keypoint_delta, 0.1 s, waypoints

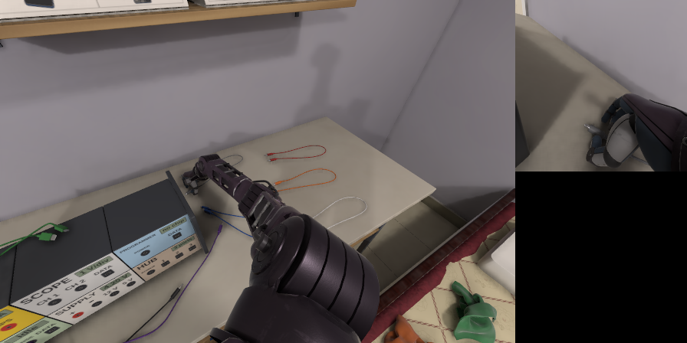R -268 632 531, -19 96 -20, -71 1 71, 15, tips 15 21 90, 14 59 91, 5 37 62, -9 34 55, -18 33 49. Base. Head -65 44. Camera 1438, 0 70 71, 100 0 0

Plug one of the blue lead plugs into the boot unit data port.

R499470499503501501503501501t500500500i500500500m500500499r500500500 B500499500 E502499
